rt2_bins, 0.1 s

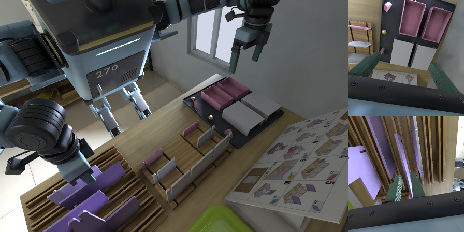R 440 -292 891, 1 0 -100, -100 0 -1, 22. L 495 292 999, 0 0 -100, 10 99 0, 110. Base. Camera 746 -237 1322, -53 43 -73, 66 75 -4

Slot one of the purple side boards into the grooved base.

0 128 128 120 128 128 128 205 128 128 128 128 128 128 0 128 128 128
